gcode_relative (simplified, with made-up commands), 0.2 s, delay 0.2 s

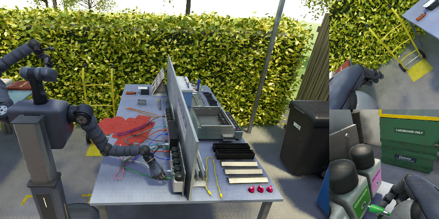R -91 -738 70, 6 -59 -80, -100 -10 0, 2, tips 16 35 124, 16 59 124, 7 46 62, -10 43 56, -23 41 51. L 530 143 589, 0 0 -100, -100 0 0, 96, tips 15 12 123, 21 -106 124, 4 -106 125, -13 -107 122, -28 -104 102. Base. Camera -1118 -630 1081, 89 -7 -45, -6 -100 4

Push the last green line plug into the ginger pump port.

T1 G91 G1 X0.5 Y-2.3 Z0.3 A0.0 B0.0 C0.0 S0.0
T1 M100 (index) 0.5 -1.5 -1.4
